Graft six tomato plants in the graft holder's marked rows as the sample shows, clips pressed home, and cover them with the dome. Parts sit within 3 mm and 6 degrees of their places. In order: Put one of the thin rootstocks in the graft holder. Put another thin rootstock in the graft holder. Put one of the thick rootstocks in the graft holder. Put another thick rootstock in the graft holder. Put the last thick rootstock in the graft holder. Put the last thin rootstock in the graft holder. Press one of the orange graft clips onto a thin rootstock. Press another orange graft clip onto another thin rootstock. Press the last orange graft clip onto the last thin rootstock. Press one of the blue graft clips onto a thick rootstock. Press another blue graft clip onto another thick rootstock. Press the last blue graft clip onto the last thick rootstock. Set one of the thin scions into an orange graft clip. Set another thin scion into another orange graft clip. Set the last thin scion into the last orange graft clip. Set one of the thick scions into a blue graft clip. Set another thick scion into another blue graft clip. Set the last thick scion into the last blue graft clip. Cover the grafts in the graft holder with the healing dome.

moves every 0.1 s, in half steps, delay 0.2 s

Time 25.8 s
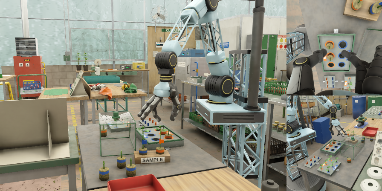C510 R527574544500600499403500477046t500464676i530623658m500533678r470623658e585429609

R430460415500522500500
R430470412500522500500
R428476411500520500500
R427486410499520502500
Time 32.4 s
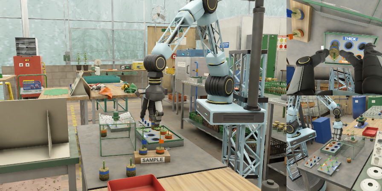C510 R515582544500600500467500594030t500472676i530603673m500526678r470595676e581433598

R500518503
hold
R498502499
hold
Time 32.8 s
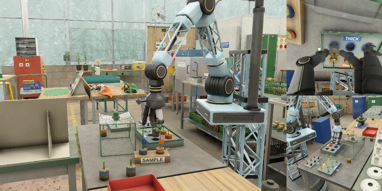C510 R516589545500600500469501595030t500472676i530603673m500526678r470595676e577436595

hold
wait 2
R502504501
R500512503
R500518503
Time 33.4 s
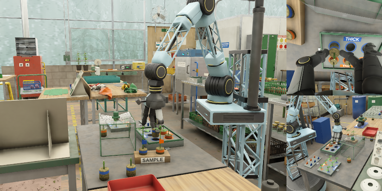C510 R516590545500600500469500595030t500472676i530603673m500526678r470595676e577436594

R500522500
R500526500
R500530500
R500524500
